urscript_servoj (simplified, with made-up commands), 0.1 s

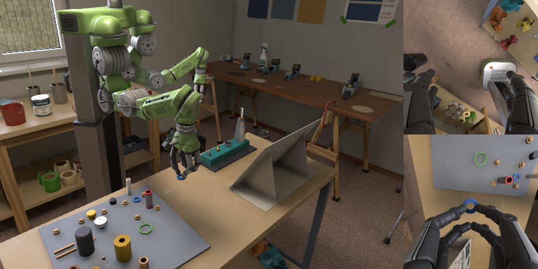R joints 38 -7 94 26 117 151 -65, 431 -471 203, -1 -1 -100, -81 58 0, 14, tips 19 -14 147, 18 16 147, -18 6 144, -18 -6 144. L joints 38 -41 95 64 105 165 157, 346 400 168, 0 0 -100, 0 -100 0, 126, tips 18 74 147, 18 -74 147, -18 -74 147, -18 74 147. Torso joints 737. Base. Camera 597 -1294 751, -12 89 -44, 99 15 2
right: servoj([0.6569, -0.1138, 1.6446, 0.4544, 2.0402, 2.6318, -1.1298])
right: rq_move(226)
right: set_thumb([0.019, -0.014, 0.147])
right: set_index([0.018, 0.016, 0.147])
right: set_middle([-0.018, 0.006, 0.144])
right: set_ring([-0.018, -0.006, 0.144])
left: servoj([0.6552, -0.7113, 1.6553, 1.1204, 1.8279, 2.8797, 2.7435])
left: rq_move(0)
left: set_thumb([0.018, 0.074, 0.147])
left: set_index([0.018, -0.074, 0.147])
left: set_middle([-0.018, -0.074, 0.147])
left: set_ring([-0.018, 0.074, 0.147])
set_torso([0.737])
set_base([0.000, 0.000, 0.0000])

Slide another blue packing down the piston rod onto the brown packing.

right: servoj([0.5193, -0.0413, 1.6030, 0.4407, 2.0065, 2.6777, -1.0256])
right: rq_move(255)
right: set_thumb([0.019, -0.004, 0.143])
right: set_index([0.018, 0.000, 0.141])
right: set_middle([-0.018, 0.000, 0.141])
right: set_ring([-0.018, -0.001, 0.142])
left: servoj([0.6561, -0.7117, 1.6557, 1.1201, 1.8284, 2.8799, 2.7427])
